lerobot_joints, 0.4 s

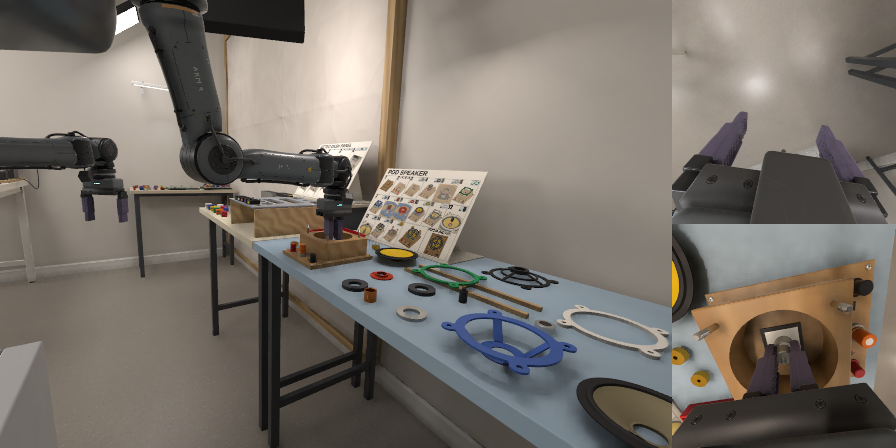R joints 6 5 44 86 -11 -94 -68, 366 -534 848, 0 1 -100, -57 82 1, 18. L joints 0 1 -11 99 4 -99 7, 428 180 874, 0 0 -100, 0 -100 0, 94. Torso joints 553. Camera -510 -545 1055, 98 0 -18, 1 -100 4
{"right_j1.pos": 6.0, "right_j2.pos": 4.6, "right_j3.pos": 43.9, "right_j4.pos": 86.2, "right_j5.pos": -11.2, "right_j6.pos": -94.2, "right_j7.pos": -67.7, "right_grip.pos": 19, "left_j1.pos": 0.3, "left_j2.pos": 0.6, "left_j3.pos": -11.0, "left_j4.pos": 98.8, "left_j5.pos": 4.0, "left_j6.pos": -99.0, "left_j7.pos": 7.1, "left_grip.pos": 100, "t1.pos": 553.4}

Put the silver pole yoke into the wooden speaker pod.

{"right_j1.pos": 6.0, "right_j2.pos": 4.6, "right_j3.pos": 43.9, "right_j4.pos": 86.2, "right_j5.pos": -11.2, "right_j6.pos": -94.1, "right_j7.pos": -67.7, "right_grip.pos": 35, "left_j1.pos": 0.3, "left_j2.pos": 0.6, "left_j3.pos": -11.0, "left_j4.pos": 98.8, "left_j5.pos": 4.0, "left_j6.pos": -99.0, "left_j7.pos": 7.1, "left_grip.pos": 100, "t1.pos": 553.4}
